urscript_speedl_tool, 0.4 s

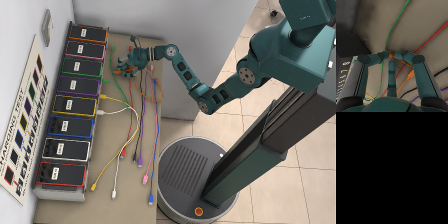R -5 1200 856, -61 79 -3, 79 61 4, 17, tips 0 -17 152, 15 8 153, -14 8 153. Base. Camera 1228, 15 87 47, 99 -17 0

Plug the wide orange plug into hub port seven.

speedl(in_tool([0.010, 0.012, 0.008, -0.01, 0.11, 0.15]), a=5)
rq_move(238)
set_thumb([0.000, 0.006, 0.000])
set_index([-0.005, -0.004, 0.000])
set_middle([0.006, -0.002, 0.002])
set_base([0.000, 0.000, 0.000])
